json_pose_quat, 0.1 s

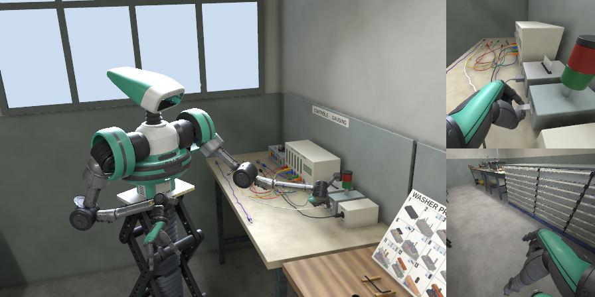R 275 -197 91, 60 0 -80, -1 -100 -1, 72, tips 15 -12 123, 15 106 124, 6 43 74, -10 40 66, -22 39 60. L 456 600 58, 19 56 -81, 93 -36 -3, 0, tips 12 -40 122, 16 -61 126, 7 -45 62, -10 -43 56, -22 -41 51. Base. Camera 1245 -833 850, -68 67 -30, 71 70 -5
{"right": {"position": [0.275, -0.197, 0.091], "rotation": [0.003, -0.949, 0.006, -0.314], "gripper": 0.072, "thumb": [0.015, -0.012, 0.123], "index": [0.015, 0.106, 0.124], "middle": [0.006, 0.043, 0.074], "ring": [-0.010, 0.040, 0.066], "little": [-0.022, 0.039, 0.060]}, "left": {"position": [0.456, 0.600, 0.058], "rotation": [0.187, -0.787, -0.532, -0.249], "gripper": 0.000, "thumb": [0.012, -0.040, 0.122], "index": [0.016, -0.061, 0.126], "middle": [0.007, -0.045, 0.062], "ring": [-0.010, -0.043, 0.056], "little": [-0.022, -0.041, 0.051]}, "base": [0.000, 0.000, 0.000]}

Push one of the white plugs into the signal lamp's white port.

{"right": {"position": [0.277, -0.196, 0.091], "rotation": [0.003, -0.950, 0.005, -0.314], "gripper": 0.071, "index": [0.016, 0.106, 0.124], "little": [-0.021, 0.039, 0.060]}, "left": {"position": [0.462, 0.603, 0.059], "rotation": [0.191, -0.784, -0.535, -0.250], "thumb": [0.024, -0.069, 0.108], "index": [0.024, -0.021, 0.104], "ring": [-0.011, -0.042, 0.056], "little": [-0.021, -0.041, 0.051]}}
